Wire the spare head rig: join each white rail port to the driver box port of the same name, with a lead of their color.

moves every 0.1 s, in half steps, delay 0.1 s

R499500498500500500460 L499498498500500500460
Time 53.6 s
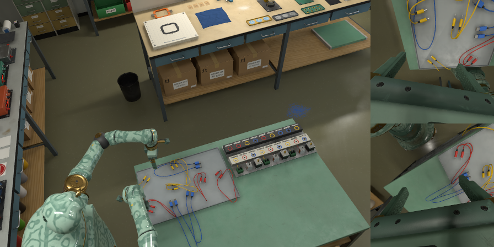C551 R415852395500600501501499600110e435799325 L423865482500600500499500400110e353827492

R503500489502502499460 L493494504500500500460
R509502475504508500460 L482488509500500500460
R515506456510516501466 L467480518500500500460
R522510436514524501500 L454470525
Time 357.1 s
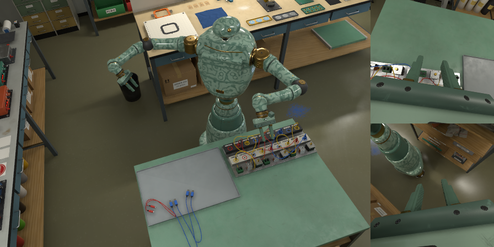C551 R375869633554581477460500408040e401818691 L584850495520569431403502474040e636823567

B503451570
B503448574
B503447576
B504445578
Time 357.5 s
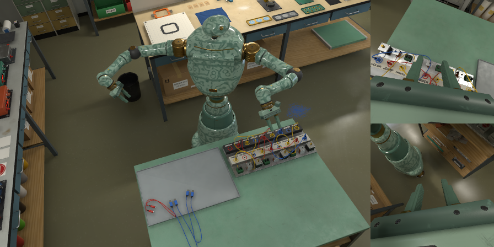C551 R365868606557581488480500402040e379818668 L598850514533569436411502455040e634823595

B504444580
B504443582
B504442583
B504441585
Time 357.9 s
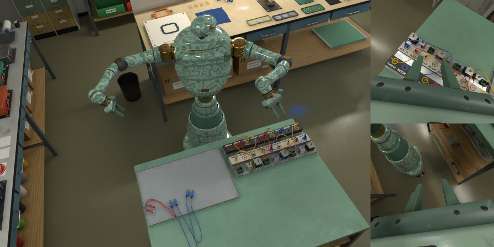C551 R361869575559581502503500400040e361818638 L609850538547569446423502436040e625823626

B504441585
B505440586
B505439587
B504440585
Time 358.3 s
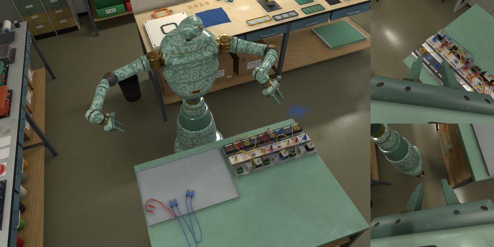C551 R365868541556581516528500404040e349818602 L615850567559569459442502419040e608823655

B504440586
B504441584
B505441585
B504441584
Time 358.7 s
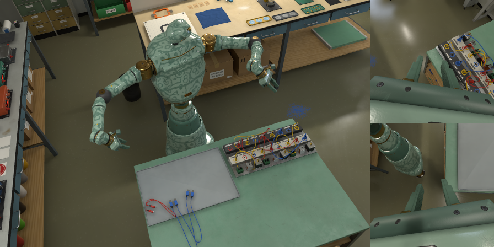C551 R377868509551581529550500414040e346818564 L612850595567569475463502407040e585823680

B504443582
B504445578
B504446576
B503448574
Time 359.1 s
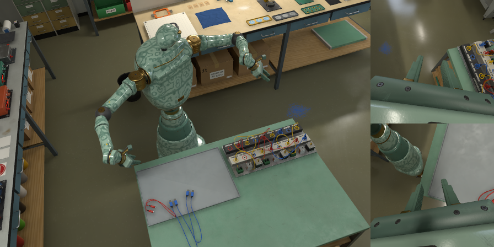C551 R396869482542581541569500428040e353818528 L604850621571569491486502401040e557823697

B503450572
B503452569
B503454565
B502457562
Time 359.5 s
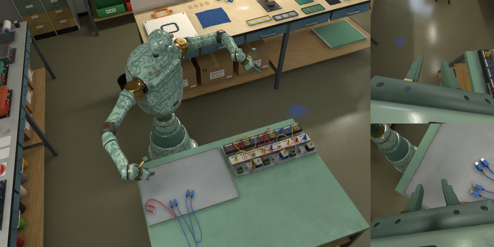C551 R417869462533581548583500444040e365818499 L592850642572569507507502400040e530823706

B502460557
B501463554
B501465549
B501468546
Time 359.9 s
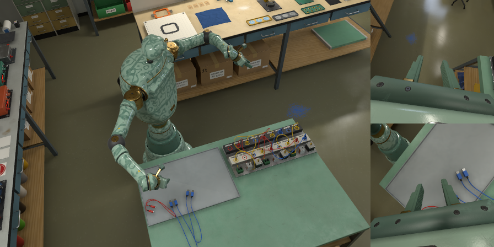C551 R437869450524581553591500459040e380818477 L579850657569569519524502403040e507823710

B501471541
B501475536
B501478531
B501482526
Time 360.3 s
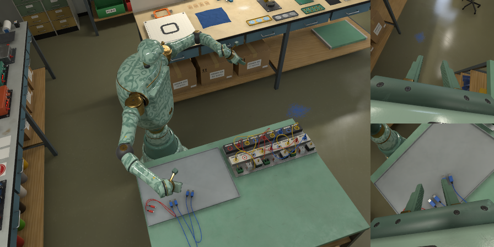C551 R453869443517581556596500470040e393818463 L568850666567569527536502407040e490823710

B500485521
B500488517
B500492512
hold
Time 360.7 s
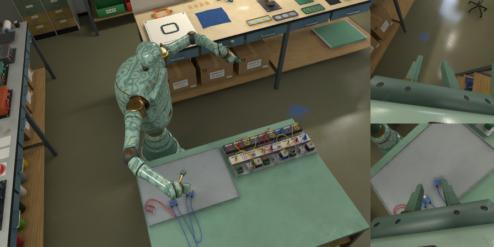C551 R462869440514581557597500477040e400818456 L562850670565569531542502409040e481823709

hold
L499500503
hold
hold
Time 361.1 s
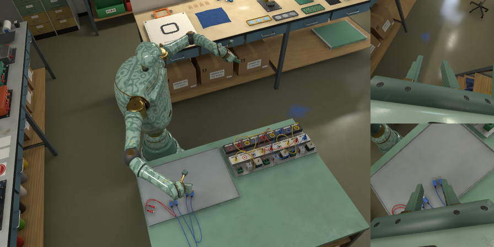C551 R463868440513581557597500478040e401818456 L561850671564570532543502410040e480823709

hold
hold
R499502514
R497512524
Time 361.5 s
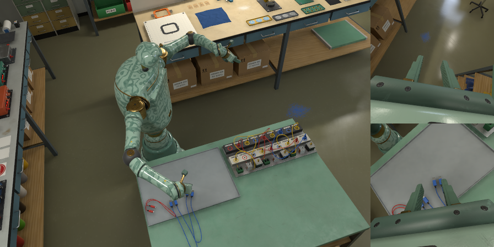C551 R463869440513581557597500478040e401818456 L561850671564569532543502410040e480823709

R497534524
R498556517
R499576512
R499588507
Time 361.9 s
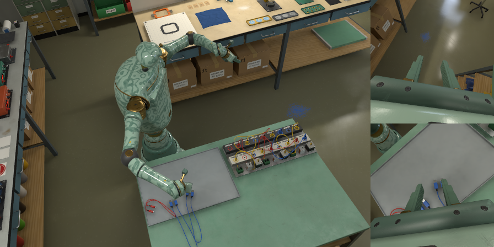C551 R463875444513581557597500478040e399819456 L561850671564569532543502410040e480823709

R498584505
R499568503502500499500
R498550501
R498536501
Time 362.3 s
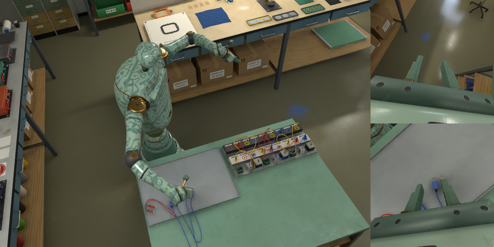C551 R463892446513581558598500478040e402823456 L561850671564570532543502410040e480823709

R500518500
hold
hold
hold
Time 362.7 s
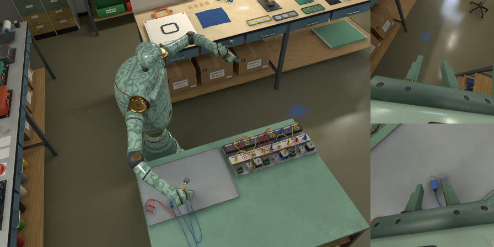C551 R463897446513581558598500478040e404825456 L561850671564569532543502410040e480823709

hold
hold
R498498501
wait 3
R499510503500500500481
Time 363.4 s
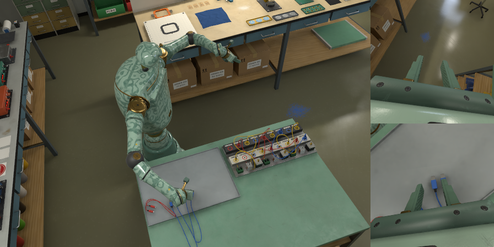C551 R463897446513581558598500478040e404825456 L561850671564569532543502410040e480823709

R500522504
R499532507500502500500
R501536506
R499534507
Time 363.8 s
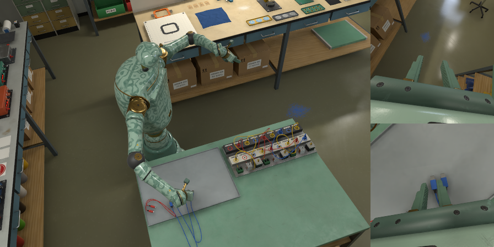C551 R463902446513581557597500477021e405826456 L561850671564570532543502410040e480823709

R500526504
R499514503498502501500
hold
hold
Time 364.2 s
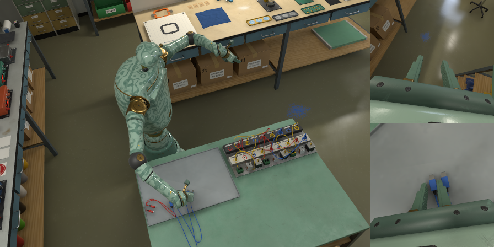C551 R463906447514581557597500476021e406828457 L561850671564570532543502410040e480823709

hold
R500510500499498498500
R500522500
R498526501502498499500
R498522501
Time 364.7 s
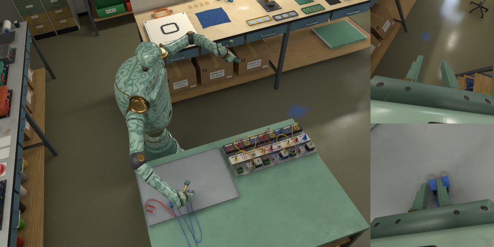C551 R463909447514581557597500477021e407829457 L561850671564569532543502410040e480823709

R499514498
R500504500
hold
hold
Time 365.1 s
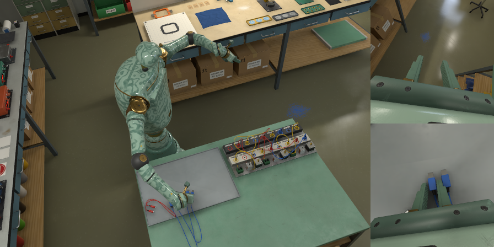C551 R463911447514581558597500477020e409831458 L561850671564569532543502410040e480823709

R500502500498500501480
R500498500
hold
hold
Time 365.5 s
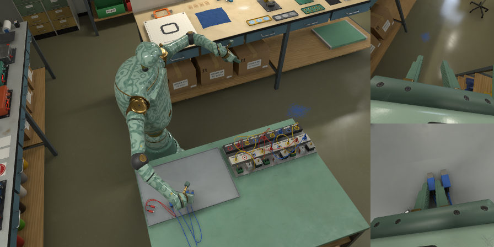C551 R463911447513581557597500477014e408831457 L561850671564570532543502410040e480824709

hold
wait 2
R500490500
R500480500
R500470500
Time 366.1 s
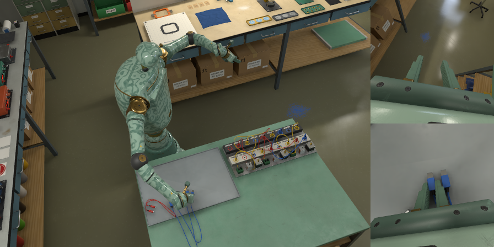C551 R463910447513581557597500477014e408830457 L561850671564569532543502410040e480823709

R501460497
R507450496499500498500
R512440493496498497500
R516432491488496495500
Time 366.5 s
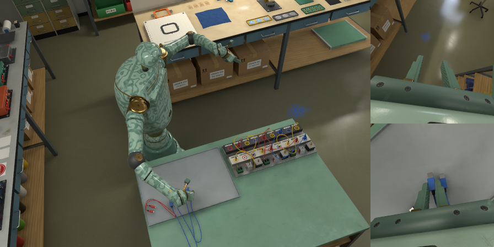C551 R464901447514581556597499477014e405827456 L561850671564569532543502410040e480823709

R519426490480494493500
R519418485471492488500
R522410481463490486500
R525398480456488485500
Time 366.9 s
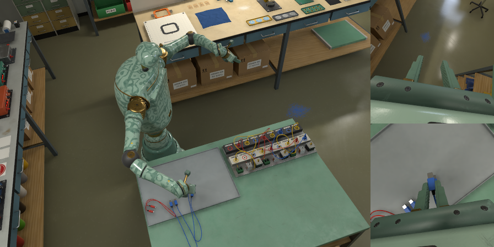C551 R468885444517589543598489483014e399821456 L561850671564569532543502410040e480823709

R530388479451486485500
R532378476450486488500
R536372474451486490500
R538370473451486493500
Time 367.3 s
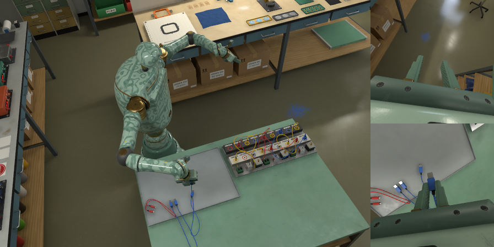C551 R474861439523596513597477498014e394816456 L561850671564569532543502410040e480823709

R539366472452486494500e540474499 Le500502500
R540366474451486497500e551468502
R540364474449486498500e555462505
R541368480449486502500e558448510
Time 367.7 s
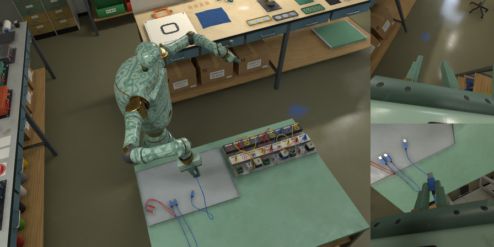C551 R482833434528594482595475517014e401811456 L561850671564569532543502410040e480824709

R546366484449486502500e560430515
R552368495448488505500e558420523
R557376505448490505500e549408533
R561386517447490503500e541406539
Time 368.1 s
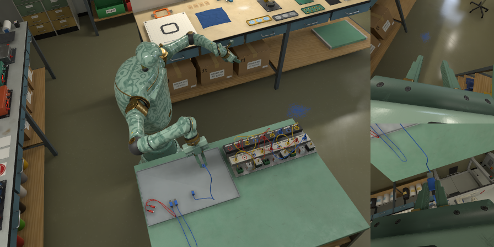C551 R493806431528583452594487533014e413798459 L561850671564569532543502410040e480824708

R562394523450490500500e534416543
R567400527452488492500e527428542
R570406533455486483500e521440539
R567414536457484480500e517456532
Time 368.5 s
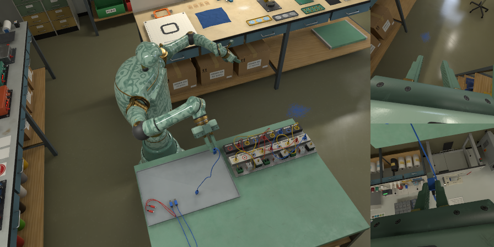C551 R506784436535561429591498542014e421780468 L561850671564569532543502410040e480824709

R565422540459484479500
R564432543462486480500
R561444546467488481500
R554458546476490486500
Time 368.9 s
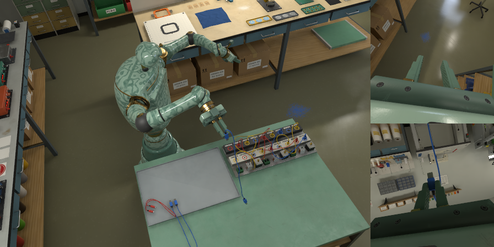C551 R520768445549533419586499551014e425773474 L561850671564569532543502410040e480824708

R546470543484494491500e529478532
R540476540488496495500e528476535
R534478538491498496500
R530484531494498497500
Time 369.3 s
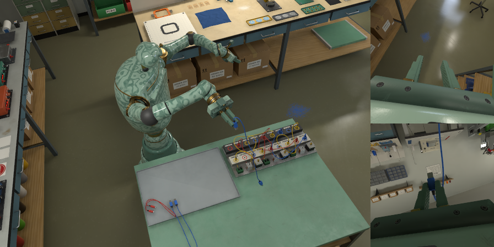C551 R529762454554521418584500555014e432769480 L561850671564569532543502410040e480824708

R525488525495498496500
R513492516
hold
R498498501
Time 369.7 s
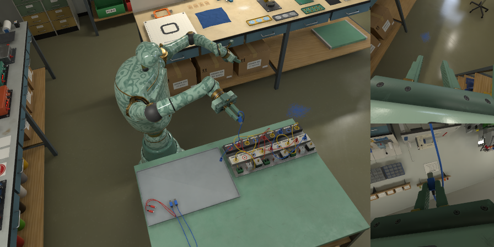C551 R534760458555517418583499556014e436768484 L561850671564570532543502410040e480824709

hold
hold
hold
hold
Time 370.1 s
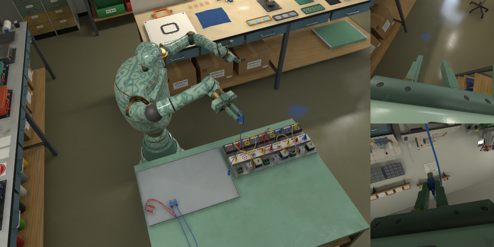C551 R534760458555517418583499556014e436768484 L561850671564570532543502410040e480824709

hold
hold
hold
hold
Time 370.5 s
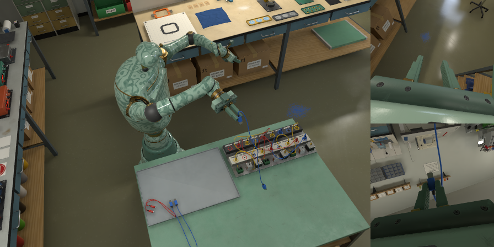C551 R534760458555517418583499556014e436768484 L561850671564570532543502410040e480824709

hold
hold
hold
B501501500
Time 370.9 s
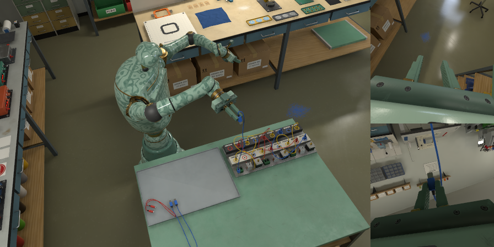C551 R534760458555517418583499556014e436768484 L561850671564570532543502410040e480824709

B503502499
B504503498
B506505497
B508507497
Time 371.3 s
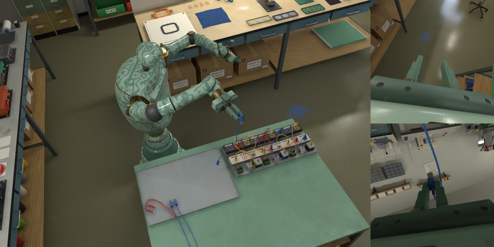C551 R535760458555517418583499555014e437768485 L562850671564570532543502410040e481824709

B511508496
B512509495
B514510494
B515512494
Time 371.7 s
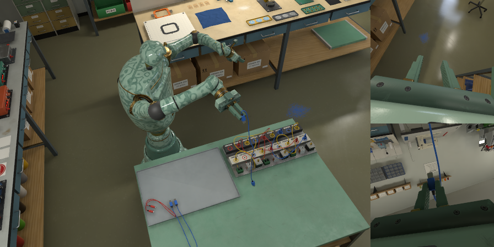C551 R538760459554517417584499554014e440768486 L569850671565570531541502409040e487824710

B517513493
B518514493
B520515492
B521516492
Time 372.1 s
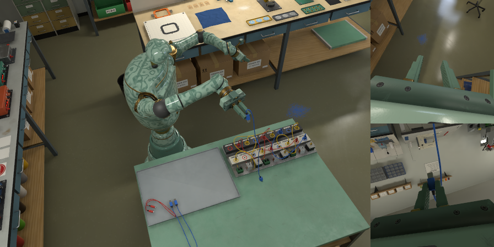C551 R544760460552517416585499553014e446768489 L578850672565570530540502408040e497824712

B523517491
B524518490
B525519490
B526520490
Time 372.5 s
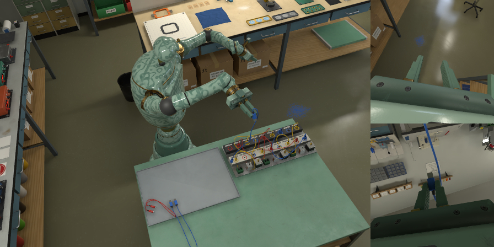C551 R551760461550517415586499550014e454768493 L591850672566569528537502407040e511824714

B527520489
B528521488
B529521488
B529522489
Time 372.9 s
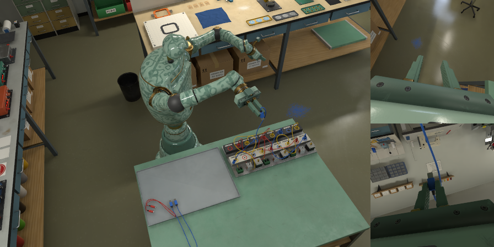C551 R559760462547517413588499548014e464768497 L607850671567569526534502406040e528824716

B529522489
B530523488
B530523488
B530522488
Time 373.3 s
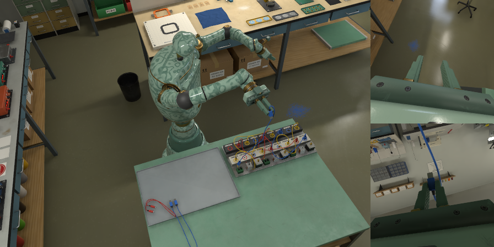C551 R569760463544517412590499545014e474768501 L623850671568569523531502405040e546824718

B530522488
B530522488
B529522488
B529522488
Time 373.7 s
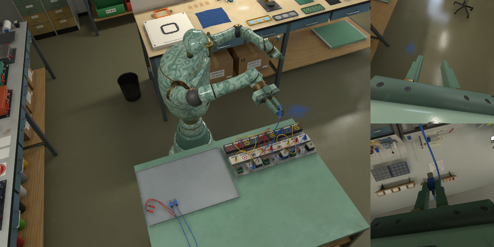C551 R579760464541517410591499541014e485768505 L640850669569570521528502404040e564824719

B529522488
B528521489
B527520490
B526520490
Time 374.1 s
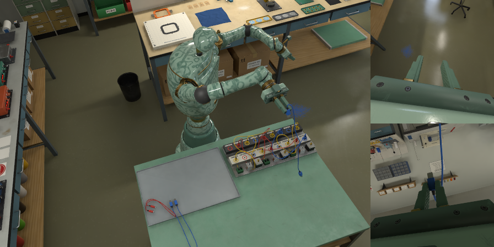C551 R588760464538517409592499538014e496768508 L656850667569570519524502403040e582824720

B525519490
B524518490
B523517491
B521517491
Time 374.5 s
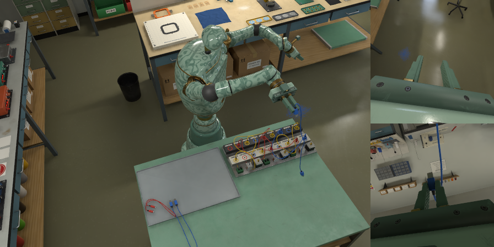C551 R596760464535517408593499536014e505768511 L670850665570570517521502402040e598824720

B519515492
B518514493
B518513493
B516512494
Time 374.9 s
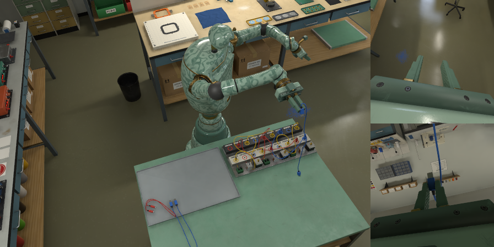C551 R602760464533517407594499534014e513768513 L680850663570569515519502402040e610824720

B514510494
B512509495
B510508496
B508506497
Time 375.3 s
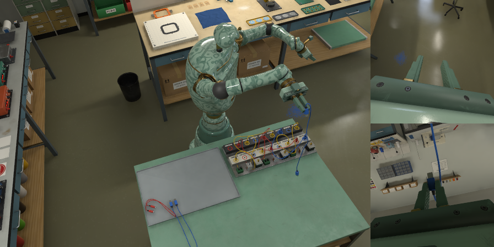C551 R606760463532517407595499532014e518768514 L688850662571570514518502402040e619824719

B506505498
B504503498
B503502499
hold
